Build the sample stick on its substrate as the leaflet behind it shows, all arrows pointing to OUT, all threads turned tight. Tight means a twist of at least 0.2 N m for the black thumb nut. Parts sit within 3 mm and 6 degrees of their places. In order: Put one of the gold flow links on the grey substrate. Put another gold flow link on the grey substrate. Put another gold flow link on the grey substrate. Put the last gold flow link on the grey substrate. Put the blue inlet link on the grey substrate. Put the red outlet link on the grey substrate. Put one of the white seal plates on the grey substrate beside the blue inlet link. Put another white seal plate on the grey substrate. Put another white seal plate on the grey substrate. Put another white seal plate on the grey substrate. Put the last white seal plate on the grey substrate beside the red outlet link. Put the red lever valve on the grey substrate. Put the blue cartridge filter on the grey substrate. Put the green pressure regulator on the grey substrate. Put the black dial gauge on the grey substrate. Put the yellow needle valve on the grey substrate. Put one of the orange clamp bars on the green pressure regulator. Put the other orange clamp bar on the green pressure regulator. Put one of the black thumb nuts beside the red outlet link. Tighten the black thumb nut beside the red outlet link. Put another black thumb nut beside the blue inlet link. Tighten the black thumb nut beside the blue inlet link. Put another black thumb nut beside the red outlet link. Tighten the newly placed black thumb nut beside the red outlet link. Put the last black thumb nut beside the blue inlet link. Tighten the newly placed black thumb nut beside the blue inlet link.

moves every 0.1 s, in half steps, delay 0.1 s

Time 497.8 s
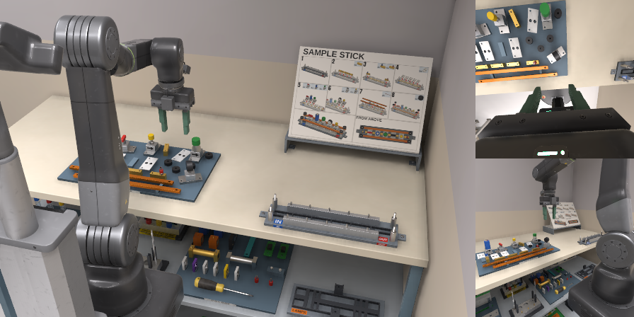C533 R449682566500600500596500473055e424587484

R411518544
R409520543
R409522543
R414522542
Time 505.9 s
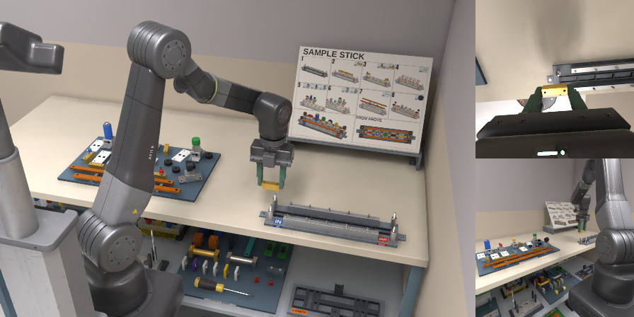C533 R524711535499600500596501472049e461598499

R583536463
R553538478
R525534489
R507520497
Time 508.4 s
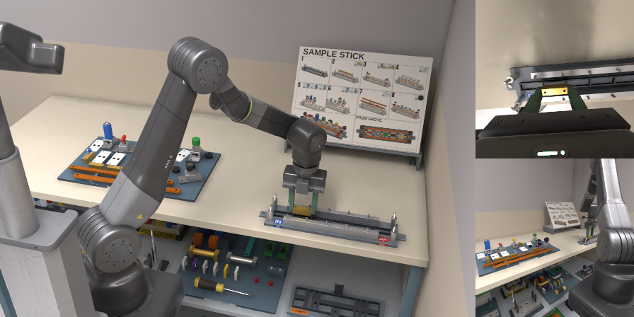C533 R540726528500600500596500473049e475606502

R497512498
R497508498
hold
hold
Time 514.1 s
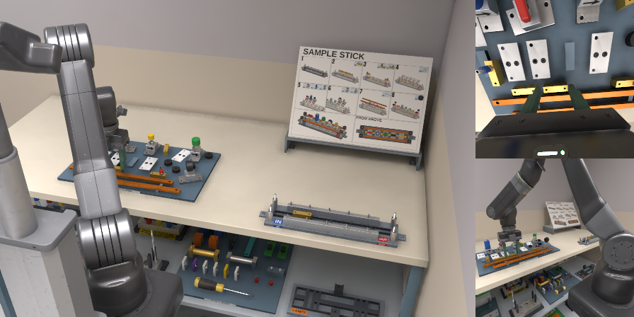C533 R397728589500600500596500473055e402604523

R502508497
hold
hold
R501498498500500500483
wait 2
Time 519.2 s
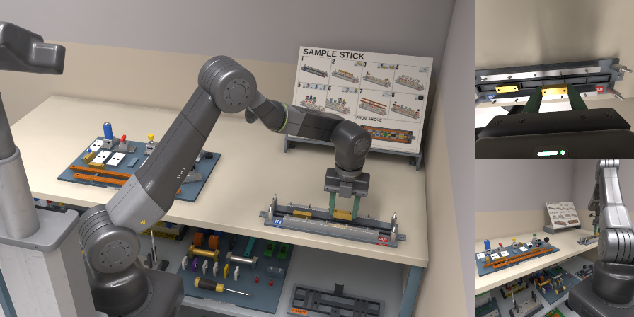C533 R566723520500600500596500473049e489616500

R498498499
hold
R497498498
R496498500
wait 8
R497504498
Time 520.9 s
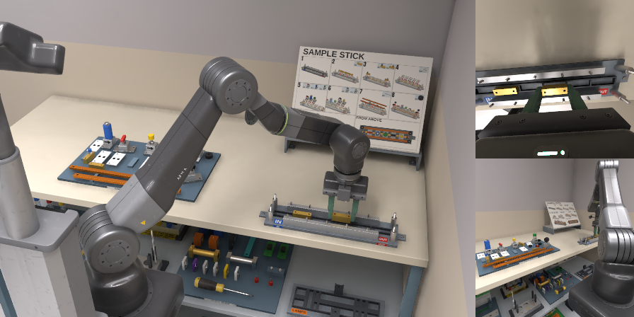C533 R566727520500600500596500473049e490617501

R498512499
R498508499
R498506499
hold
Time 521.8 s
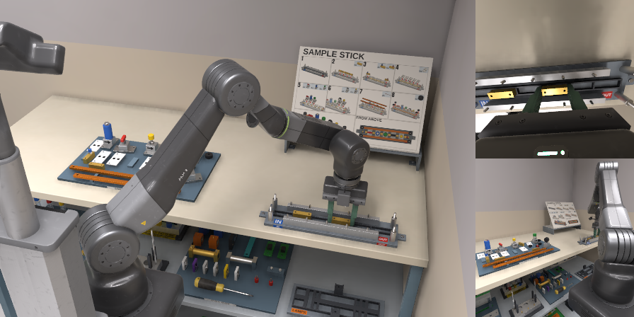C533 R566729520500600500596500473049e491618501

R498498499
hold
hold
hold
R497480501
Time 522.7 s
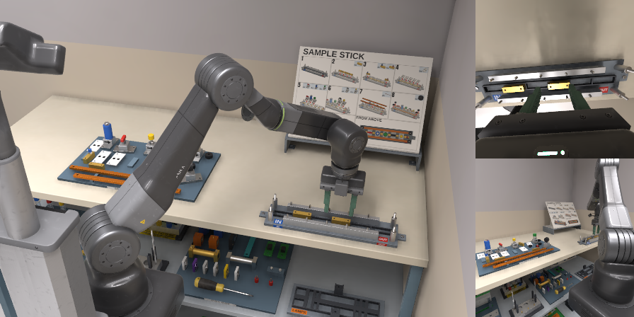C533 R561718524500600500596500474055e484612500

R408456564500494500500
R399468572500494500500
R395478575500494500500
R395486575500494500500
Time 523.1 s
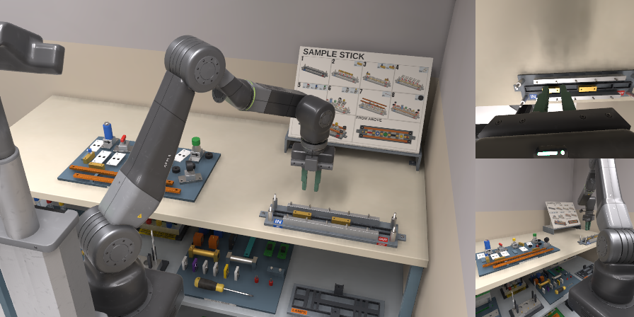C533 R542712538500600500597500477022e473605503

R395492575500494500500
R395494575502494501500
R395494575502494501500
R395494575500494500500
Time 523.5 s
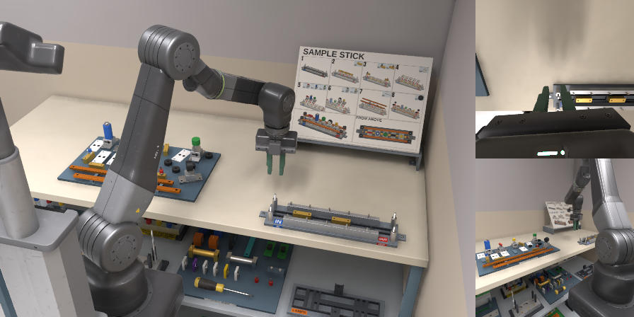C533 R517710557501600500598499482022e456600508

R395494575499494502500
R396494573501494503500
R396494573502494501500
R395494575502494501500
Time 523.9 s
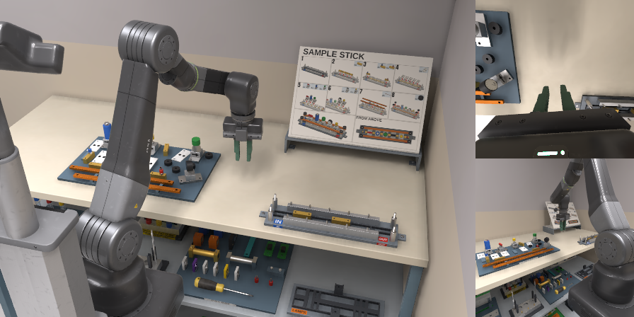C533 R494709574500600500599500487022e445599513

R396494576502494501500
R396494573500494500500
R396494573500494500500
R395494575502494501500
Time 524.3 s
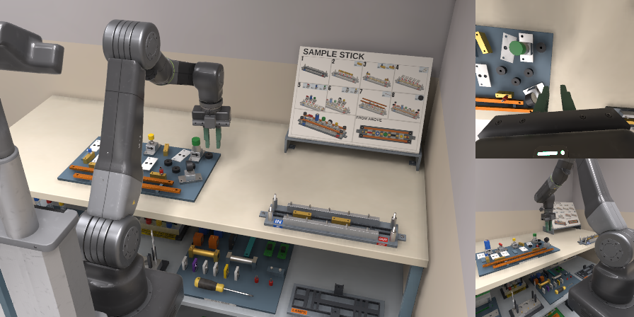C533 R471708591501600499600499491022e435601520

R396496576502494501500
R398500574502494501500
R400504573502494501500
R406512567499494502500
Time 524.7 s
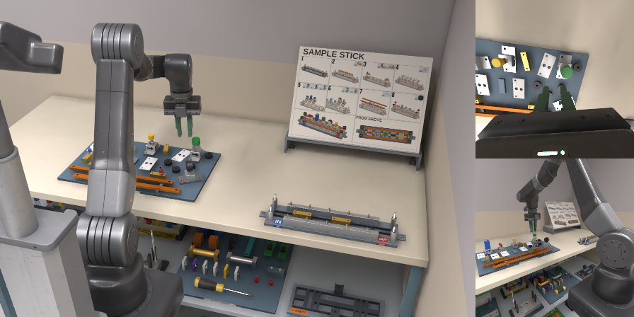C533 R451708606501600500600499495022e428604526

R418518558499494502500
R444524539502496501500
R470524519
R490514505
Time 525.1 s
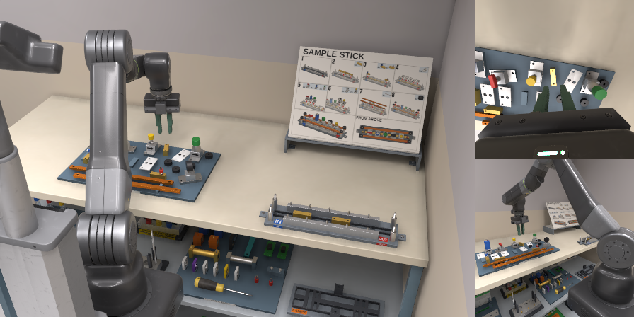C533 R435713618500600500600500499022e420612536

hold
hold
hold
R501498498
hold
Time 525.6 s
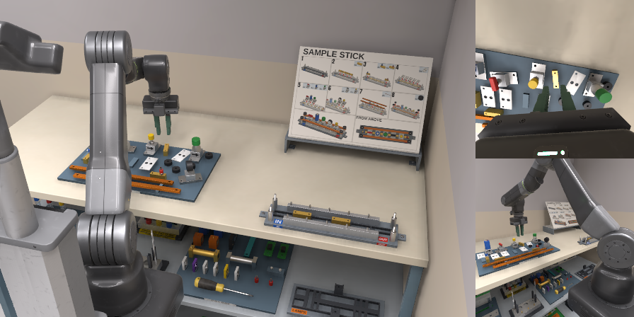C533 R434714618500600500600500499022e420612537

hold
R504498498
hold
hold
hold
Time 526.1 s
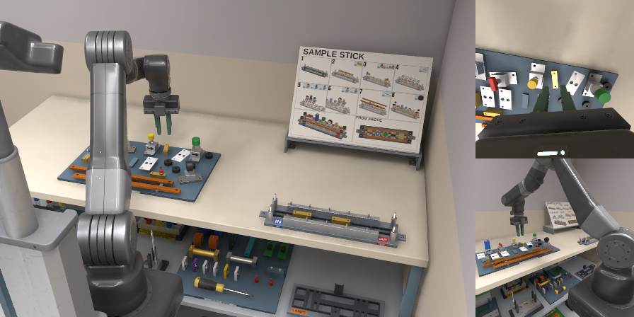C533 R435714618500600500600500499022e420612537

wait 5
R501510498
R501522498
R501538498
R502548497
R500548496
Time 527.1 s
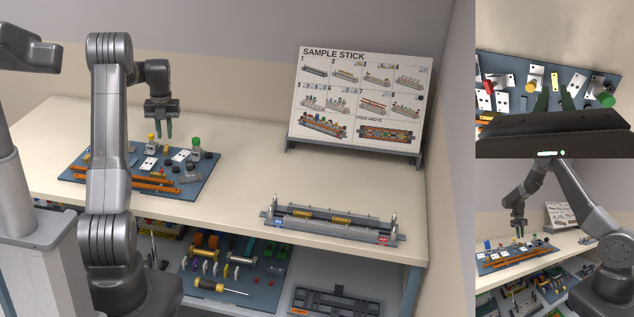C533 R435719618500600500600500499022e420614539

R499538497
R499526497
R501518498
R501510498
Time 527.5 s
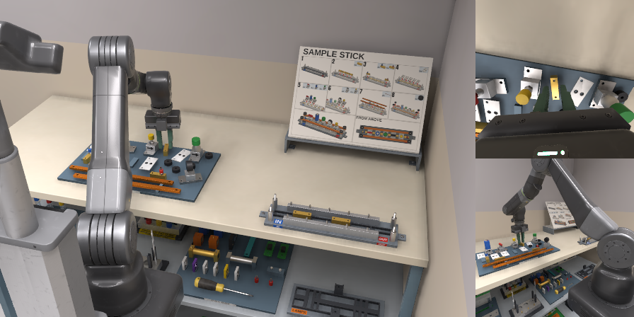C533 R435728618500600500600500499022e420617542

R501504498
hold
R501498498500500500478
hold
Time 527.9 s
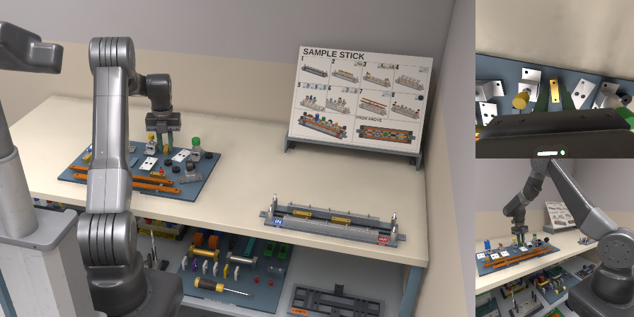C533 R435729618500600500600500499022e420618543

hold
hold
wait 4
R499480497
R500460496
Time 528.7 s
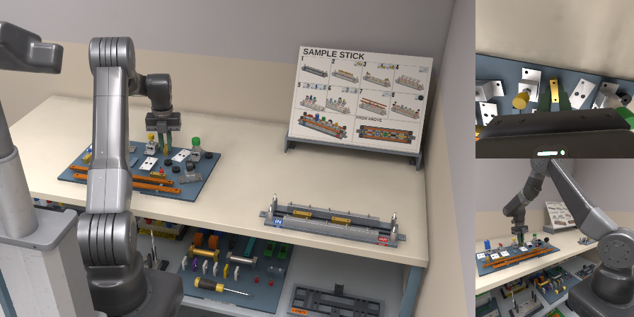C533 R435729618500600500600500499013e420618543

R503436495500498500500
R511422490500496500500
R534422474500490500500
R557436455500482500500
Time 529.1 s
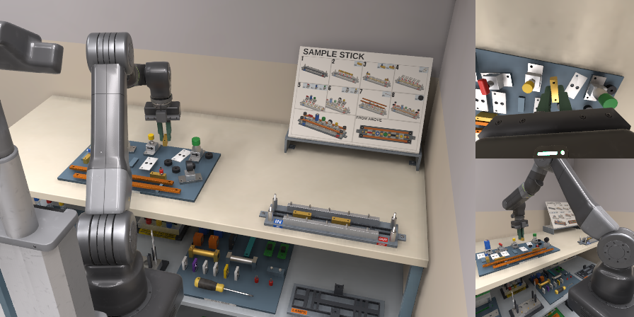C533 R437715616500600500600500501013e422610535

R580456436500476500500
R595472424500470500500
R599486420500468500500
R601494421500468500500
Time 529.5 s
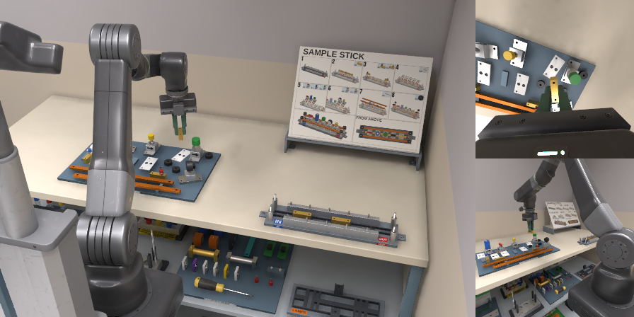C533 R452707604500600500598500518013e428604526

R602500419498468499500
R600504418498468499500
R600504418499468497500
R600504418501468498500
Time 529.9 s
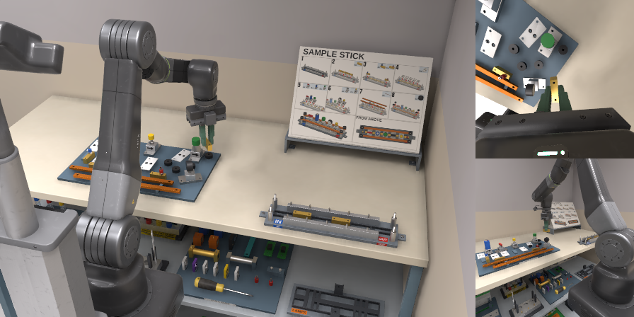C533 R477707584499600500589501545013e439599515

R599504420500468500500
R601504421498468499500
R601504421499468497500
R599506420501468498500
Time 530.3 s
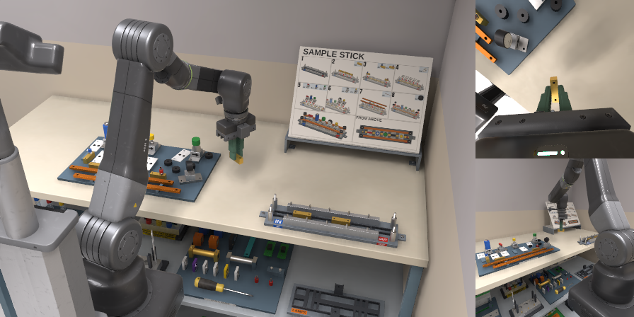C533 R500708566500600500576500565013e449598509

R599506420500468500500
R599504420498468499500
R599506420498468499500
R599508420499468497500
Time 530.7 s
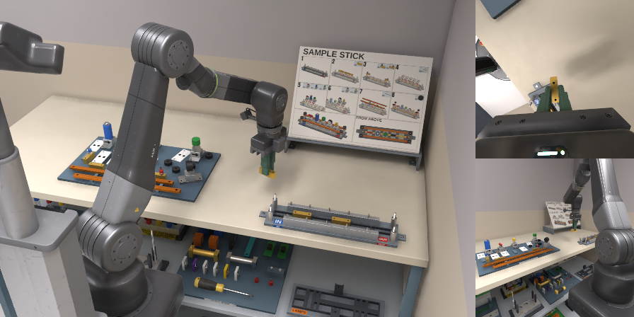C533 R522710548499600500558500582013e461600504

R599514420501468498500
R597520423501468498500
R586532430498472499500
R569540443498478499500
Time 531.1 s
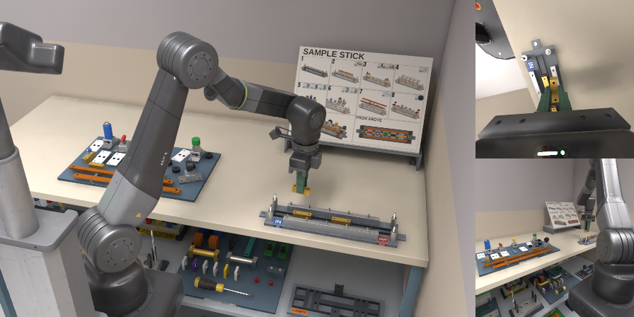C533 R544714531500600500536500593013e475606501

R542540465501486498500
R520534482501492498500
R504518493
hold
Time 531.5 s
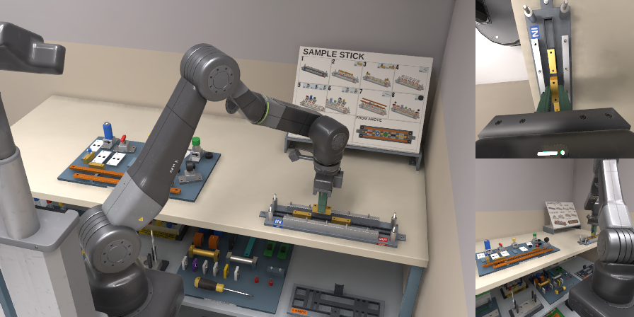C533 R553723524500600500527500596013e481610501

hold
hold
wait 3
R496498500
hold
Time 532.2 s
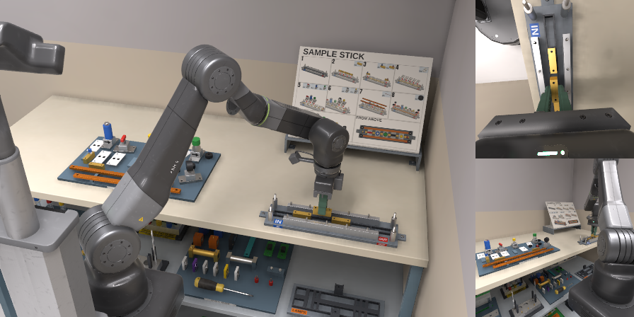C533 R553723524500600500527500596013e481610501

hold
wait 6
R498504499
R498512499
R498518499
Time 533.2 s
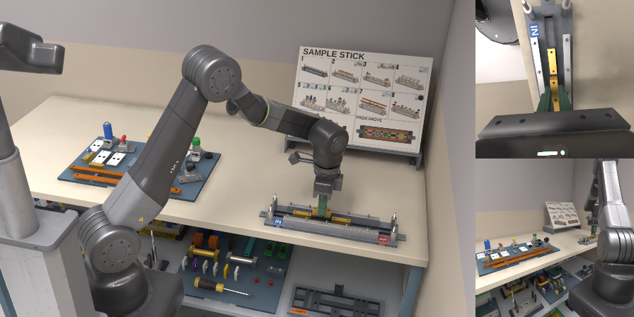C533 R553724524500600500527500596013e482611501

R497520498
R497516498
R498512499
R498508499
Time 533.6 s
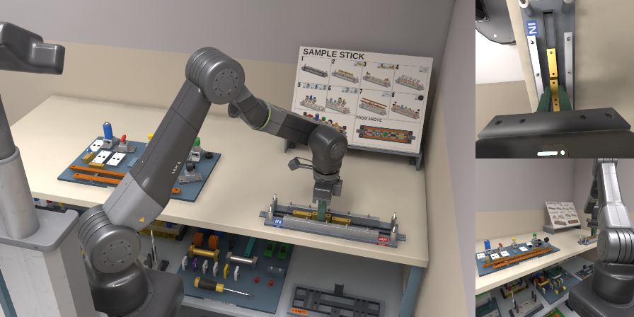C533 R553728524500600500527500596013e483612502

R498506499
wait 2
R498498499500500500510
R498498499500500500506
hold
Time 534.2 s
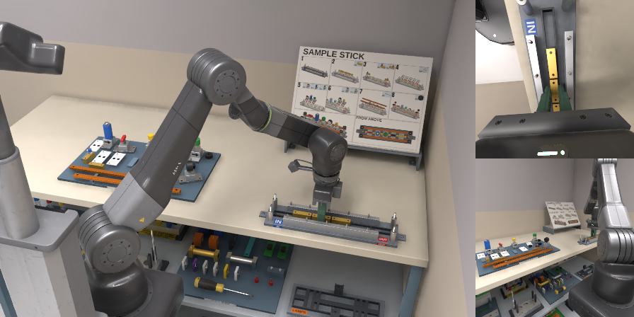C533 R553729524500600500527500596013e484613502

hold
hold
hold
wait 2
R496482500
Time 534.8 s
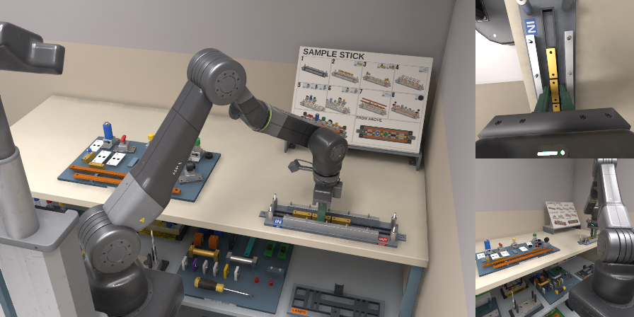C533 R553729524500600500527500596019e484613502

R492462502
R474444508
R450438517500500500503
R420446529
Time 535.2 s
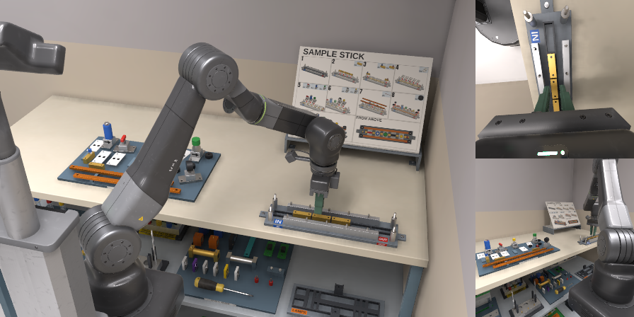C533 R547719527500600500527500596019e476606500

R397458539
R385472543
R383482544
R383490544
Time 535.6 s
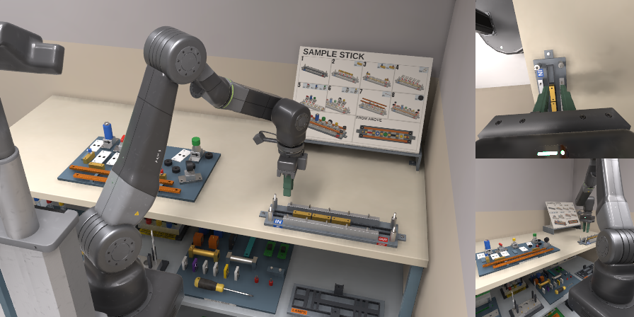C533 R527713535500600500527500596022e463599500

R382496546
R380498545
R380498545
R380498545
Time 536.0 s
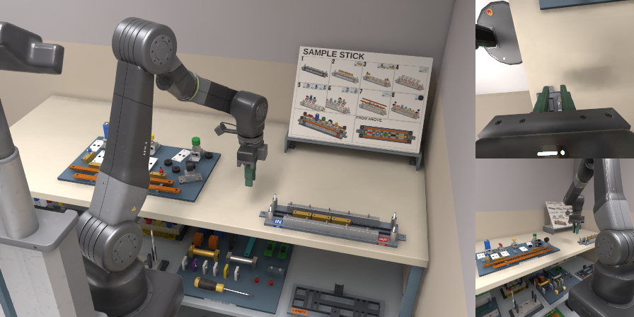C533 R501712545500600500527500596022e448594499

R382500546
R382500546
R382498546
R381498547
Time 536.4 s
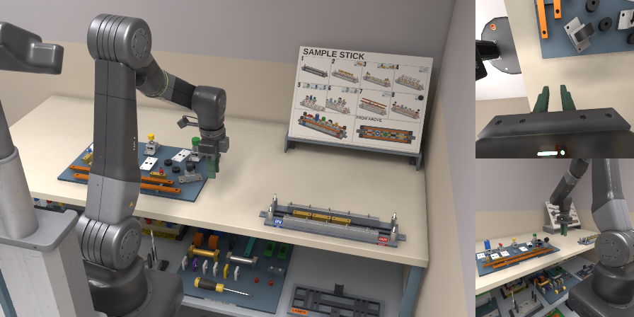C533 R471712557501600500527500596022e434591499

R381500547
R383500547
R383500547
R382500546
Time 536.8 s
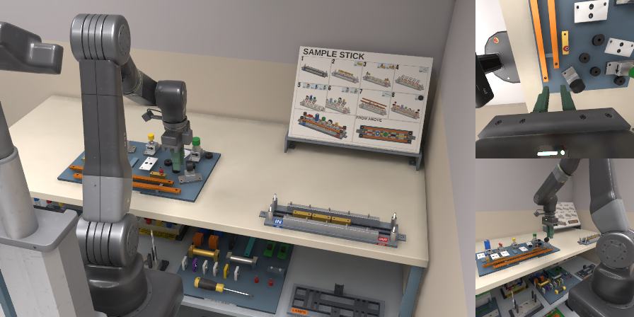C533 R445712567501600500527500596022e424591502

R381500547
R382498548
R383498547
R383502547
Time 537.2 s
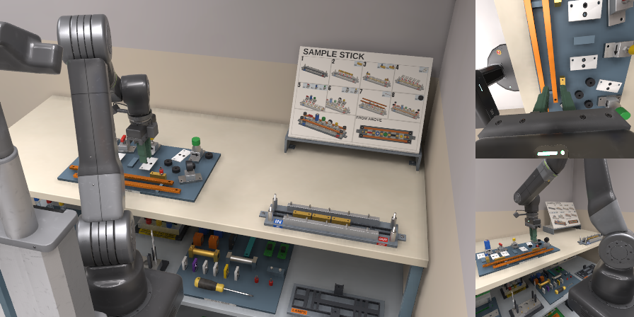C533 R419712578501600500527500596022e415593507

R382506548
R382512548
R386520546
R399532540
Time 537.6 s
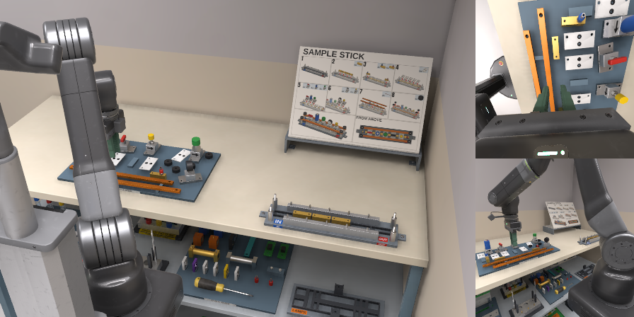C533 R394714588501600500527500596022e403599515

R419542533
R451542520
R479536508
R495518501
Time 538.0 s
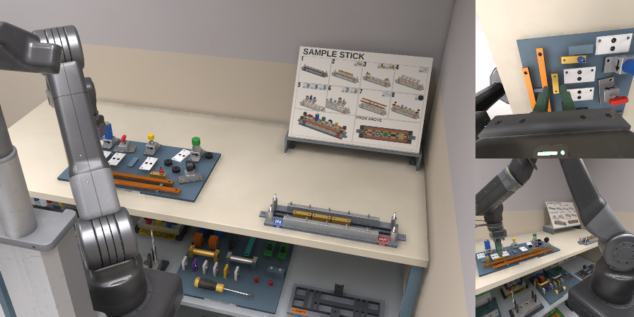C533 R381723593500600500527500596022e395606523

R500506500
hold
hold
hold
hold
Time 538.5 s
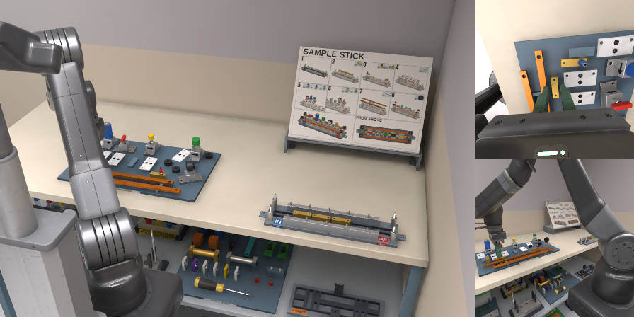C533 R381724593500600500527500596022e395606524

R504498498
R505498496
hold
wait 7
R503502499
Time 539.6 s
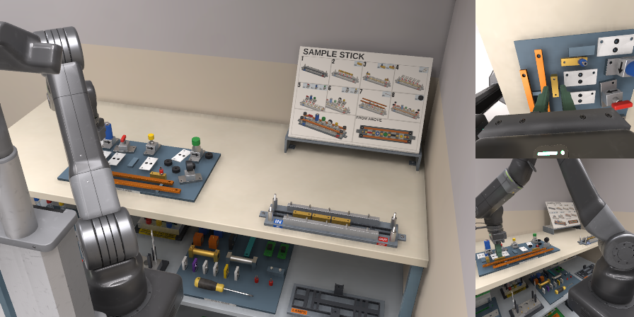C533 R381724593500600500527500596022e395606524

R504506500
R504510500
R503514499
R501512498
